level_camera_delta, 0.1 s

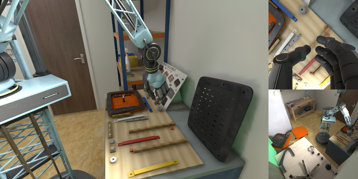R 102 363 655, 16 96 22, 77 2 -64, 11, tips 0 -19 176, 30 17 178, 0 16 178, -30 17 178. Base. Camera 588, -2 43 90, 100 5 0

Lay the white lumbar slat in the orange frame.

R454527512504515511501t500500500i500500500m500500500r500500499 B500500500
